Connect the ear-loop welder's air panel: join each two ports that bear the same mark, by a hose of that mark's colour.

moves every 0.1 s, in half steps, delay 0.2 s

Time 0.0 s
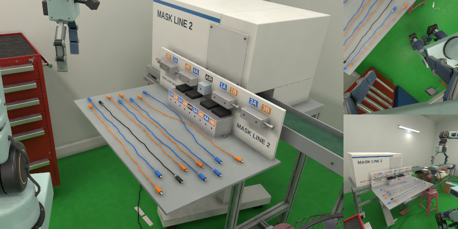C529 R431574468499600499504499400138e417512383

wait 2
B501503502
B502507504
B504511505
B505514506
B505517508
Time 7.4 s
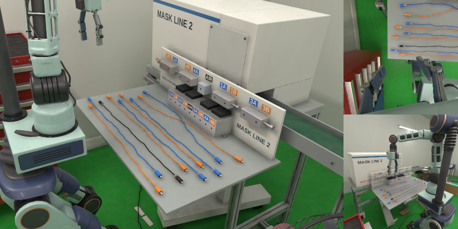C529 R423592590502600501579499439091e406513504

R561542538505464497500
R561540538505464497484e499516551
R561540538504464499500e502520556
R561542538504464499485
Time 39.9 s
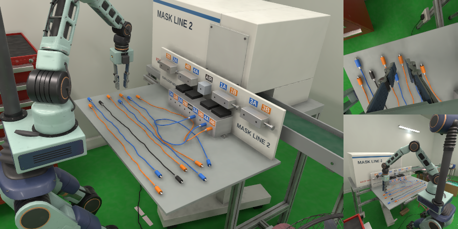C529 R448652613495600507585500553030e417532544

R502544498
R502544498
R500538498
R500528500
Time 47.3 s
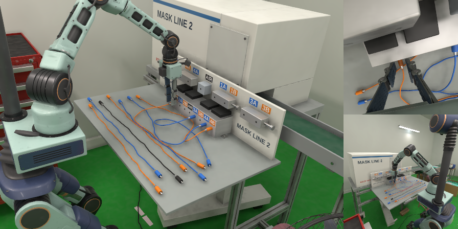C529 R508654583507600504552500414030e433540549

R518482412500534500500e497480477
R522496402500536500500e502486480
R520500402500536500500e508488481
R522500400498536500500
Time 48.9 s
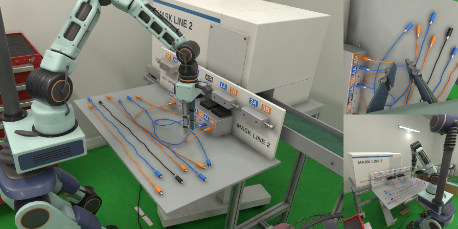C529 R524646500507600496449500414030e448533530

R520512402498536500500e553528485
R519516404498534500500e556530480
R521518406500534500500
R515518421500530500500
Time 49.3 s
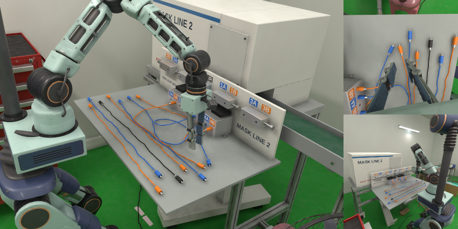C529 R527648482506600494430500429030e457537527

R511516443498520500500
R507510467498512498500
R503504486
hold
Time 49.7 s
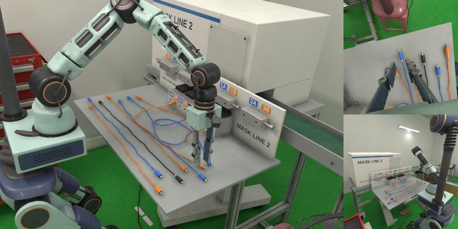C529 R531652464504600493415500447030e468544520

hold
hold
R500516502
R500534502
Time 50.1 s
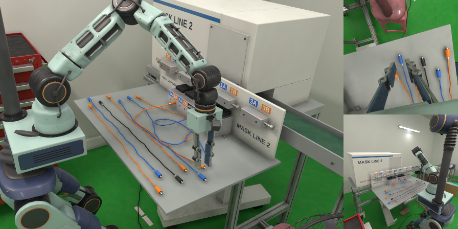C529 R531652463505600493415500448030e468544520

R500544500
R500546500
R500540500
R500528500
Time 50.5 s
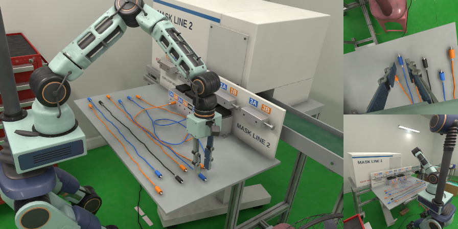C529 R531659463505600493415500447030e472547520

R500514500
hold
hold
R500500500500498500470
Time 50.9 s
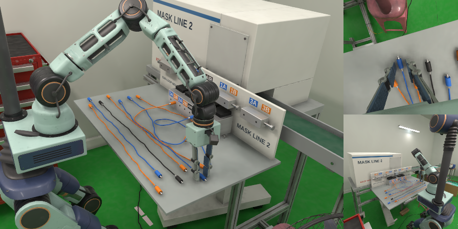C529 R531664463505600493415500447030e473549519

hold
hold
hold
hold
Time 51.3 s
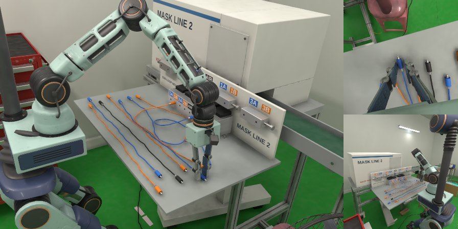C529 R531664463505600493415500447015e473549519

hold
hold
hold
hold
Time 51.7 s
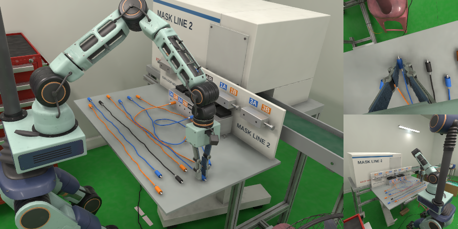C529 R531664463505600493415500447012e473549519

hold
R500476502500498500500e490494506
R499450506500494500500e477480509
R493426523500486500500
R489416539500478500500
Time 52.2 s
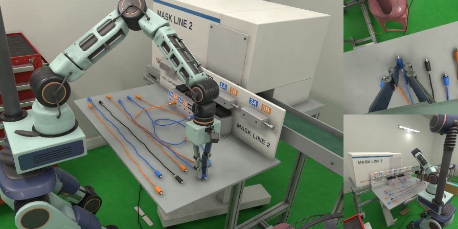C529 R531661463505600493416500446012e472548520

R486412554500474502500
R485418560500472502500
R484420562500470502500e434458512
R482420564500472502500e435462508
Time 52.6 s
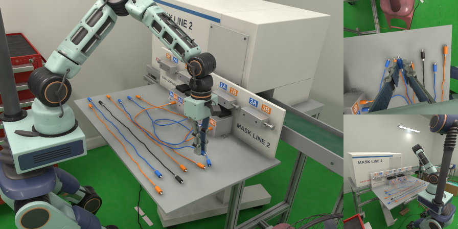C529 R528640475507600494428500430012e456535523

R482426570500470502500e436464504
R481432576502468500500e436466500
R477442583502468500500
R476456589500468502500
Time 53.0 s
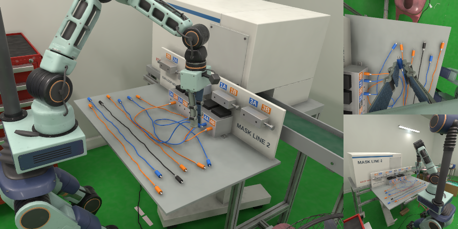C529 R525626487508600495444500417012e445528524

R477470595500468502500
R474480599502468500500
R473492601502468500500
R474502599500470500500
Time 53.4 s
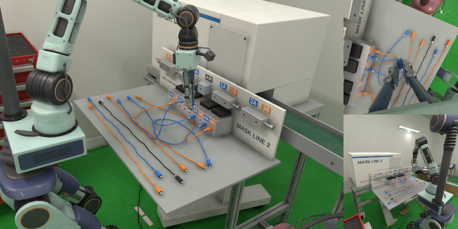C529 R519616510509600497469500405012e429522523

R475510603500470500500e476502517
R473514601502470500500e481506520
R473516601502470500500
R474520599502470500500
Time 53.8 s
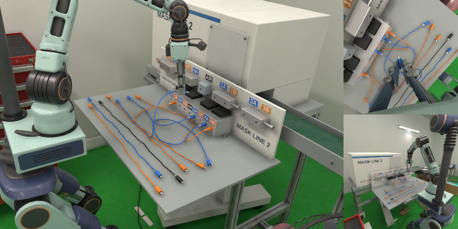C529 R514617530509600498489499401012e425521525

R476530599502468500500
R480542592500468500500
R484558582500468500500
R489570575502468500500e515530544
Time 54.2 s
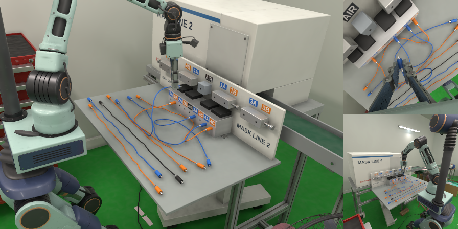C529 R508624554509600501516499401012e422525532

R496580563502468500500
R499586549502468500500
R502586535502472498500
R504580528502478498500
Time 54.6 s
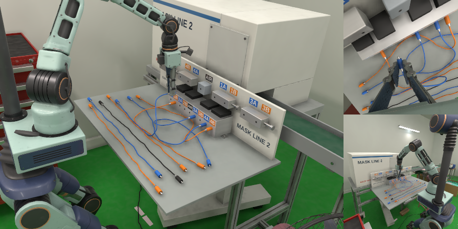C529 R507641568507600503540500408012e427532542

R503564521500482500500
R503546515500486500500
R500522508
hold
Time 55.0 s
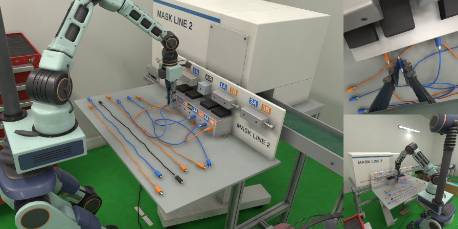C529 R508655573507600504552500414012e432537546

hold
hold
hold
R513502499
